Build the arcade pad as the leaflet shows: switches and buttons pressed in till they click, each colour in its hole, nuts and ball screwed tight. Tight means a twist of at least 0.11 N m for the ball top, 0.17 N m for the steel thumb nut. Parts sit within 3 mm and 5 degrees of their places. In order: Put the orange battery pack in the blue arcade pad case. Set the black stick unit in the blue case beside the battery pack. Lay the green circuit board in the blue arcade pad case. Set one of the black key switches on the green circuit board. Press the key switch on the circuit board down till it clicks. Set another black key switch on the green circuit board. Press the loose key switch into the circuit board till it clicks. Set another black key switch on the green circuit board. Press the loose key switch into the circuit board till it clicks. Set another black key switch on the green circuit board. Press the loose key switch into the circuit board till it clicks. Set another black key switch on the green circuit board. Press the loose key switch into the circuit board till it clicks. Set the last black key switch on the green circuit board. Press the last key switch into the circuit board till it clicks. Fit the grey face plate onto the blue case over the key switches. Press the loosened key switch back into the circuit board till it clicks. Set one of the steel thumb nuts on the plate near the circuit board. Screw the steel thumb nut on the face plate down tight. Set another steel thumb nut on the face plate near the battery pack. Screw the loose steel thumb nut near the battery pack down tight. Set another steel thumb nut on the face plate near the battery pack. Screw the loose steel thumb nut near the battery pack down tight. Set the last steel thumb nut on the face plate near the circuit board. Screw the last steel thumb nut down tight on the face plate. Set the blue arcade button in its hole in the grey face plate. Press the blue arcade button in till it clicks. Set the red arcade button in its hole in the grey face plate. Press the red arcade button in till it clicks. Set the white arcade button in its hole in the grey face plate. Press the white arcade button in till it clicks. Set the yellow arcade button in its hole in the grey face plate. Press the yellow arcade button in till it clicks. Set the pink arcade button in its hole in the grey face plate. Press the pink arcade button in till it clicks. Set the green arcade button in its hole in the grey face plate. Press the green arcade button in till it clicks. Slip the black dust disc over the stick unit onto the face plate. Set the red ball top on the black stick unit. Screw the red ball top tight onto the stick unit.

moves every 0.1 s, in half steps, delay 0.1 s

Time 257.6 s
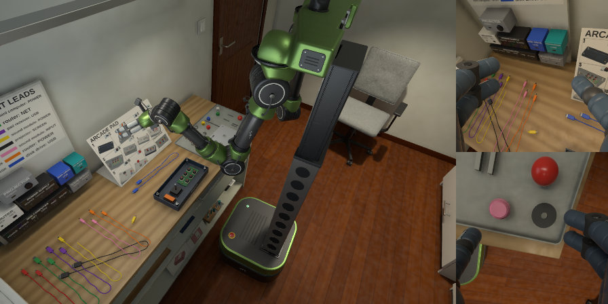C546 R552776606480596518518485597081t500441647i512539646m488539647e590708531 L407680450414551495516536592071t500549646i512461647m488460647e514705438

Rt500507499
hold
hold
R482500496497500501500 L501510516504504497500
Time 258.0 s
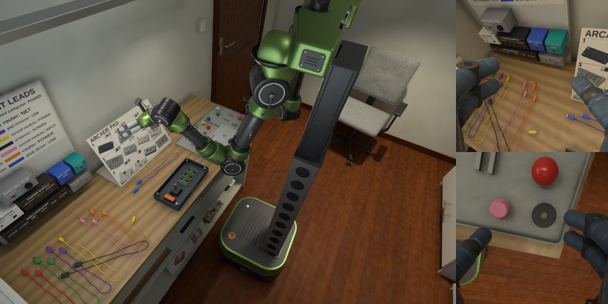C546 R552776606480596518518485597071t500451646i512539646m488539647e590708531 L407680450414551495516536592071t500549646i512461647m488460647e514705438

R460498490492500503500 L500526533506506492500
R428496479487500505500 L498548561511512485500
R405494466480500506500 L499566581514516480500
R387492453470504508500 L504580599516518476500
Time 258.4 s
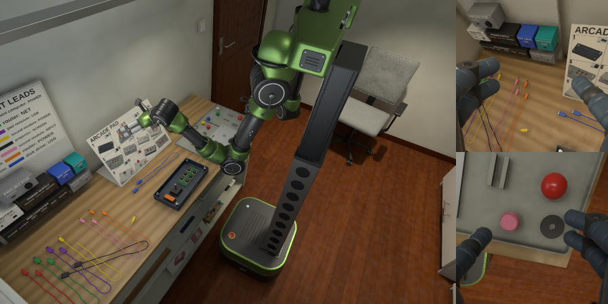C546 R545776604479597514519490598071t500451646i512539646m488539647e589708533 L407684456416555500521532592071t500549646i512461647m488460647e514705439

R376488444461510508500 L510588609517520473500
R374480438446520507500 L518592612516520470500
R375476441437528503500 L526594614517520468500
R386472461431536496500 L534594611515520467500
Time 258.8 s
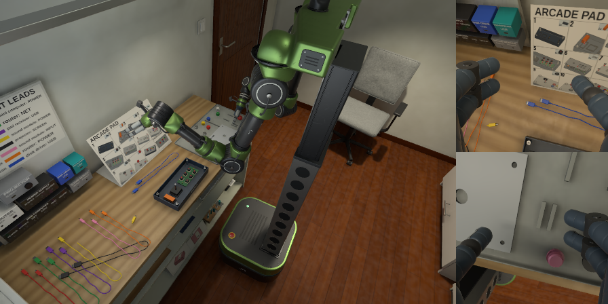C546 R525774595476597494525512596071t500451646i512539646m488539647e586708540 L408698473426566513534520592071t500549646i512461647m488460647e515705441

R401478484433540488500 L541594610515518467500
R434502500449532487500 L546594608514518467500
R463532504467522491500 L553594607514516467500
R486552502485510495500 L560592602512516466500
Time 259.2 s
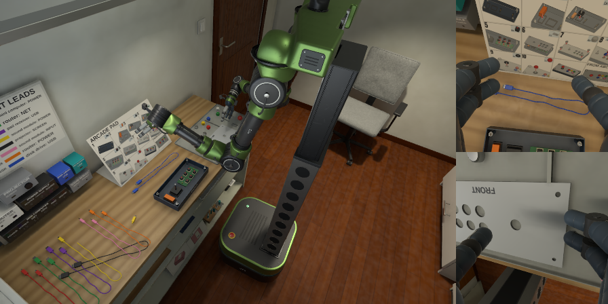C546 R511772591478592467544539581071t500451646i512539646m488539647e577706553 L414714491441576525545506589071t500549646i512461647m488460647e516705443

R496558498 L568592599512516466500
R501542498 L574590595510516465500
L581590591511514463500
L585588587509512462500
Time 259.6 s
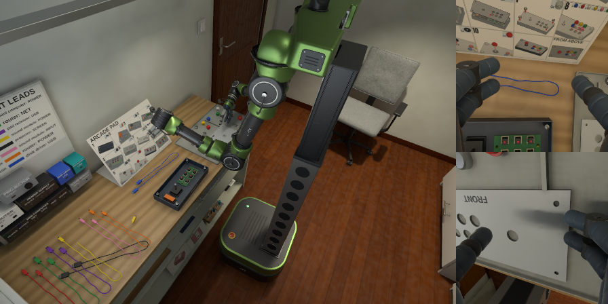C546 R509780592479591464547542578071t500451646i512539646m488539647e574704558 L425729508458584534552491585071t500549646i512461647m488460647e518705445

L591588583507512461500
R503500499 L596586577505512462500
L601586572503512461500
L606584566502510463500
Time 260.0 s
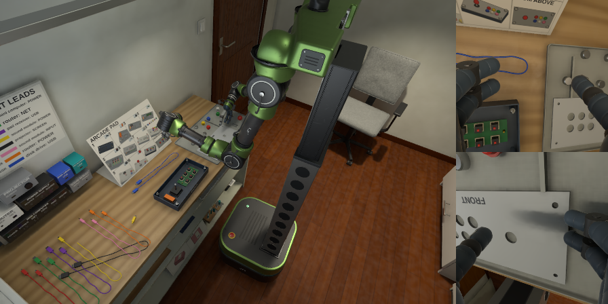C546 R509781592479591464547542578071t500451646i512539646m488539647e574704559 L439743521479589539554477581071t500549646i512461647m488460647e519706447

L610584561500510462500
L616582555498508462500
L620580550496508461500
L622578542496508461500
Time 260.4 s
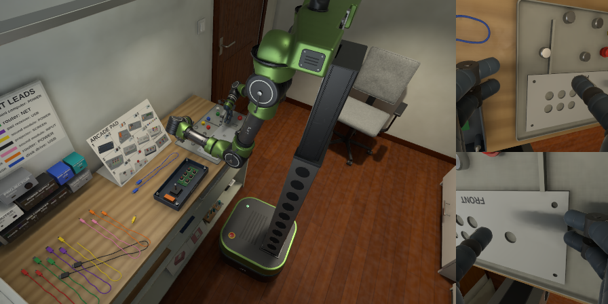C546 R510781592479591464547542578071t500451646i512539646m488539647e574704559 L457757531500592540552466579071t500549646i512461647m488460647e521706449

L619578534496508463500
L595582523497506470500
L566584516497504479500
L537580506
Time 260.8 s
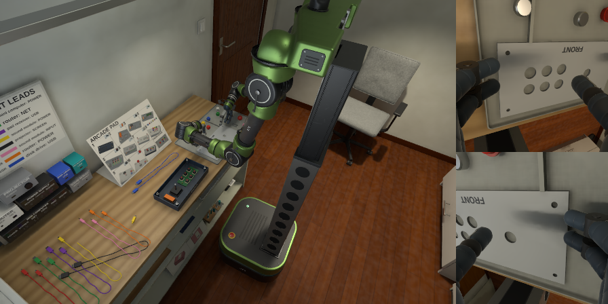C546 R510781592479591464547542578071t500451646i512539646m488539647e574704559 L474769537519591537548459578071t500549646i512461647m488460647e522706450

L517568501
L507546499
hold
L501508498
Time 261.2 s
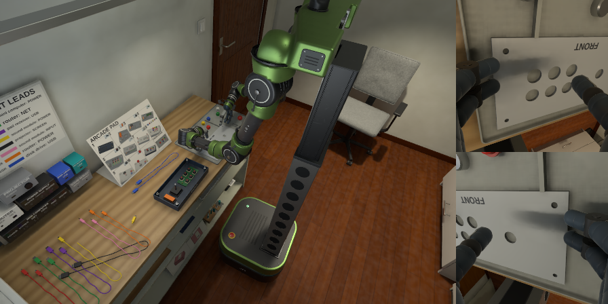C546 R510781592479591464547542578071t500451646i512539646m488539647e574704559 L478780538522590536547457578071t500549646i512461647m488460647e520705453

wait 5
R499498497 L499498497
hold
hold
R499508497 L499510497
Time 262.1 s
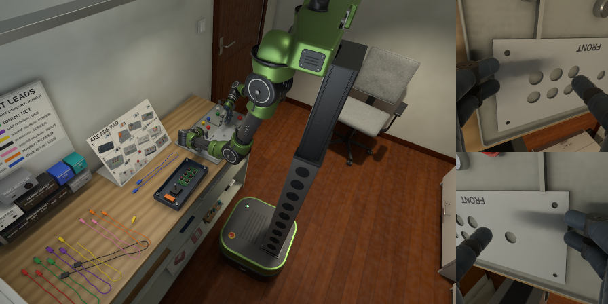C546 R510781592479591464547542578071t500451646i512539646m488539647e574704559 L477780538522591536547458577071t500549646i512461647m488460647e519705453

R500516496 L499520497
R500522496 L500526500
R502524496 L500526500
R502520496 L502522501
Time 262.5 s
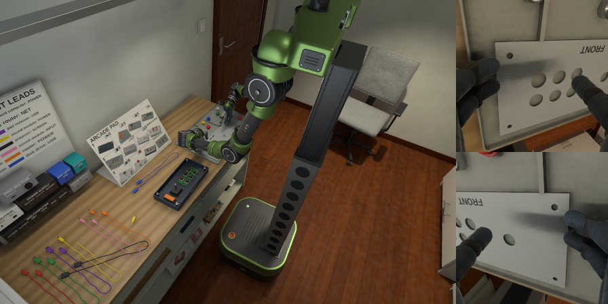C546 R509783591479591464547542578071t500451646i512539646m488539647e573704559 L477783538522591536547457577071t500549646i512461647m488460647e518704454

R501516498 L503516499
R500510496 L504510502
R496504494499500502500 L505504504
R496502489 L506502505
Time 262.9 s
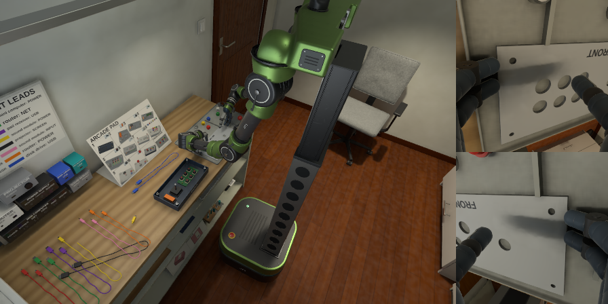C546 R509786591479591464547542578071t500451646i512539646m488539647e572703561 L477786538522591536547457577071t500549646i512461647m488460647e517704455

R497500488 L508500506
R498500486497500501500i500500501 L508500506503500499500
R496500485496500503500i500498501m500497500 L510500507m500502500
R496500485495500502500i500496501m500495500 L510500507505500498500i500504501m500504501
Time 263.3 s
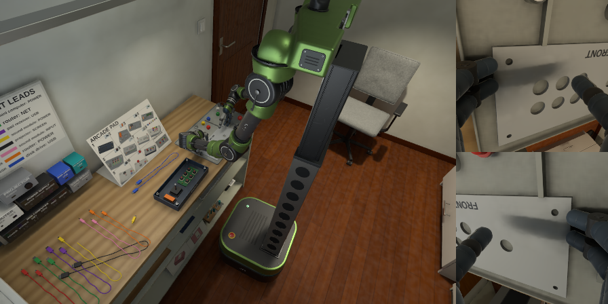C546 R509786590478591464547542578074t500451646i512542646m488542647e572703560 L478786539522591536547458578073t500549646i512459646m488459646e517704455

R497500483494500504500i500492501m500491500 L512500508506500496500i500507501m500508501
R499500484492500503500i500488500m500488500 L510500507i500512500m500512500
R499502484 L510500507i500516500m500517499
L511502505504500495500
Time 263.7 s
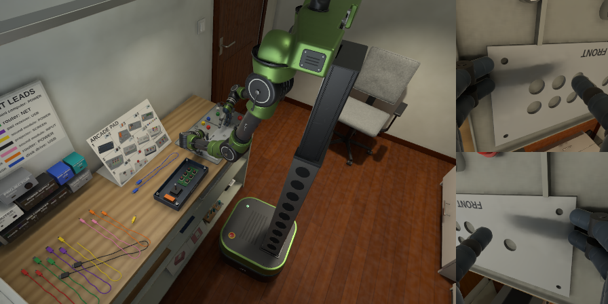C546 R508785590477590463546543577076t500451646i512544647m488544647e572703560 L478785540522590538547456577076t500549646i512456647m488456647e517704455

Ri500492499m500492500
Ri500488498m500487499 Li500508499m500508499
Ri500486498m500484498 Li500511498m500511498
R500504487494500504500i500482498m500481498 Li500513498m500514498
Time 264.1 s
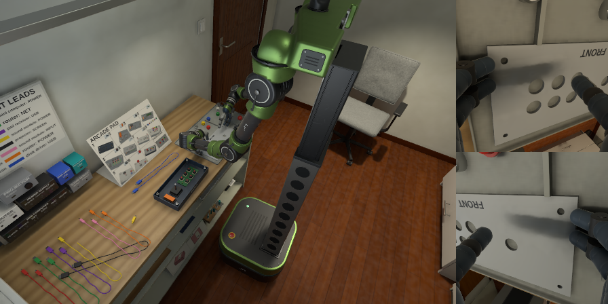C546 R508785589477590463546543577077t500451646i512545647m488545647e572703560 L478785540522590538546456577075t500549646i512456647m488456647e517704455

Ri500482498 Li500518498m500519498
Ri500482498 Lm500518498
Lm500518498
R499502484 L509500504505500498500
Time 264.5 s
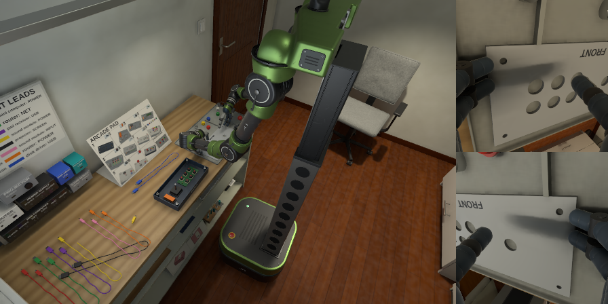C546 R508785590477590463546544577076t500451646i512544646m488544646e572703560 L479785540522590538546456577076t500549646i512456646m488456646e517704455

R501500485496498505500 L511500505
R501498483497498507500 L512496503506500501500
R501494483498500508500 L514494504508502502500
R501492483499500511500 L514490504509502504500
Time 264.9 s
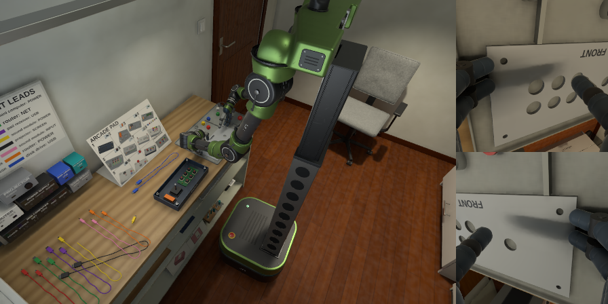C546 R509785589476590463545544577076t500451646i512544646m488544646e573703560 L479785539521590538547456577076t500549646i512456646m488456646e518704455

R501490483501500512500 L514488504511502505500
R504488482500500513500 L514486502512500508500
R503488484500500513500 L514486504512500508500
R503488484500500513500 L512486503512500508500
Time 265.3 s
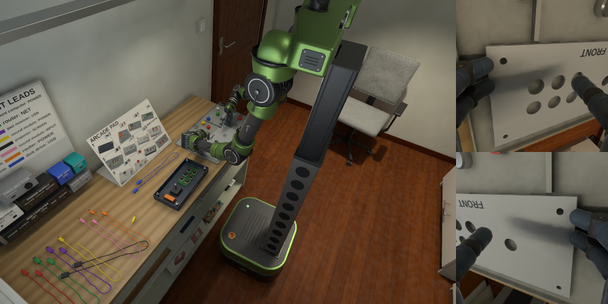C546 R509783589472590465544544578076t500451646i512544646m488544646e575705557 L480784539517590541549456576076t500549646i512456646m488456646e521705452

R501490485501498512500 L511488505511502505500
hold
hold
hold
